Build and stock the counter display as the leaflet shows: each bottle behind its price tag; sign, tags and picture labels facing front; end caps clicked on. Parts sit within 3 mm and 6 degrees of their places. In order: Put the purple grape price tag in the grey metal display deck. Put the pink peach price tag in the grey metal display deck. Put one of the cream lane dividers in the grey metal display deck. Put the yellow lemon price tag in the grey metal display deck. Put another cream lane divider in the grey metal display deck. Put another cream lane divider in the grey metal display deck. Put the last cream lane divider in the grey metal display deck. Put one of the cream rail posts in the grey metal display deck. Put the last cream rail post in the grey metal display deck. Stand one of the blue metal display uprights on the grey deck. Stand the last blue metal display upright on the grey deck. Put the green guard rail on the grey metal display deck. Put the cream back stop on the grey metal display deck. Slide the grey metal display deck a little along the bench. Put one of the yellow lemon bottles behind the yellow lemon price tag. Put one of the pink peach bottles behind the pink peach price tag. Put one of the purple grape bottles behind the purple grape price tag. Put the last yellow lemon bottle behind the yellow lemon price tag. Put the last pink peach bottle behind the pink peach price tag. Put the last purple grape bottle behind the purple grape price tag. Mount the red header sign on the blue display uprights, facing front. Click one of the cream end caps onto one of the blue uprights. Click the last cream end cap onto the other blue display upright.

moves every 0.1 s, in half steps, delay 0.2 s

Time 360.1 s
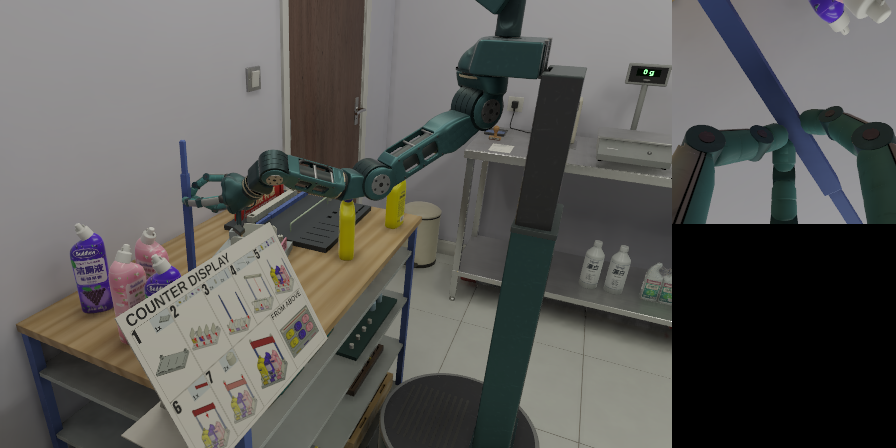C524 R416613536403519513477414455007t500494646i520511653m493504648e526602549

hold
hold
hold
hold
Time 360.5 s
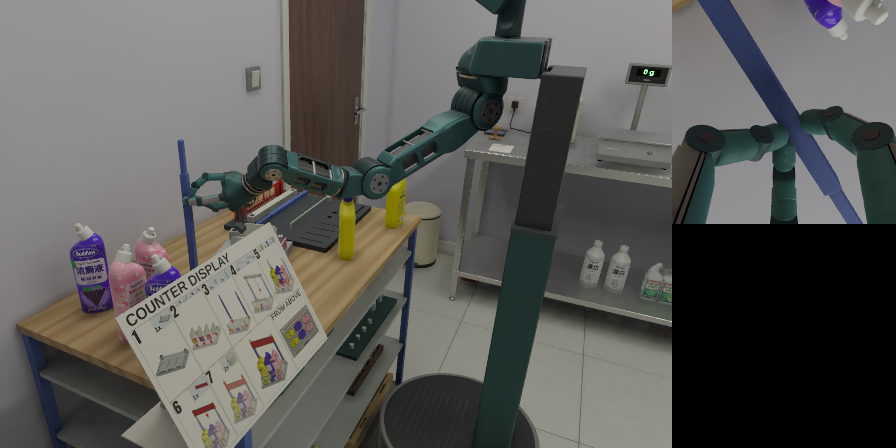C524 R416613536403521511476414455007t500494646i520511653m493504648e525602549

R500504500
R500506500
R502508499
R502506499
hold
R499500503
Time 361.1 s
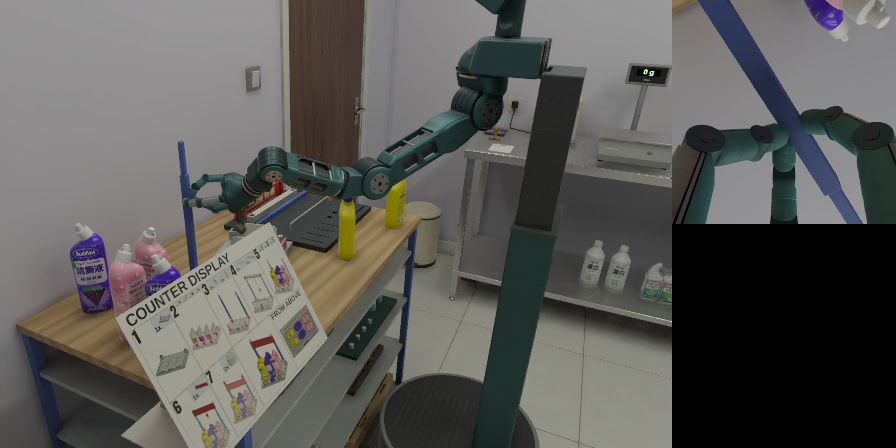C524 R416614536403521511476414455007t500494646i520511653m493504648e525602549

R499500503
R498500501
R501500497
R501500497
